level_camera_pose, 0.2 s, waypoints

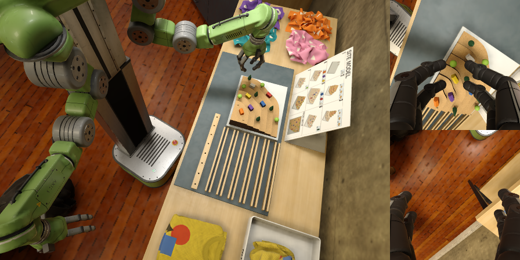R -394 807 18, 0 100 0, 91 0 41, 126, tips 18 -74 147, 18 74 147, -18 74 147, -18 -74 147. L 256 824 720, 0 100 0, 98 0 20, 27, tips 19 22 147, 18 -21 147, -18 -22 146, -18 22 146. Base. Camera 1028, 1 90 43, 100 -1 0
R402702255500600500591500541126t500500500i500500500m500500500r500500500 L564706430500600500598500520027t500500500i500500500m500500500r500500500 B500500500

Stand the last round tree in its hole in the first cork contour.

done
